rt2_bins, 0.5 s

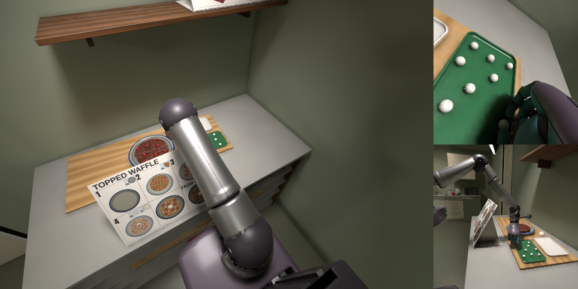R 583 -103 19, 0 0 -100, -31 -95 0, 9, tips 18 30 106, 17 65 108, 6 43 74, -10 40 66, -22 39 59. Base. Camera 11 116 808, 56 -32 -76, -49 -87 0

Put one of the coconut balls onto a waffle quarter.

0 128 128 128 128 128 128 251 128 132 128 129 123 128 128 128 128 128 128 128 128 128 128 128 128 128
